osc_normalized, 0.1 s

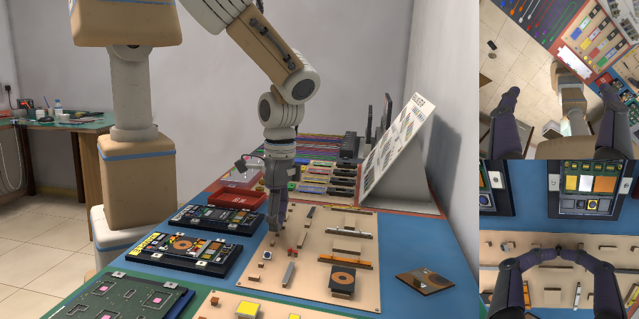R 193 -448 820, 0 0 -100, 69 72 0, 3, tips 0 -11 131, 0 9 131. L 397 99 1287, 0 0 -100, 0 -100 0, 126, tips 0 75 146, 0 -74 147. Base. Camera -168 -1044 1145, 41 88 -26, 91 -42 0

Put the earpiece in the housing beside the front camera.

[-0.014, 0.016, 0.043, 0.000, -0.001, 0.130, 1.00, 0.000, 0.000, 0.000, 0.000, 0.000, 0.000, 0.000, 0.000, 0.000, 0.000, 0.000, 0.000, -1.00, 0.000, 0.000, 0.000, 0.000, 0.000, 0.000, 0.000, 0.000, 0.000]
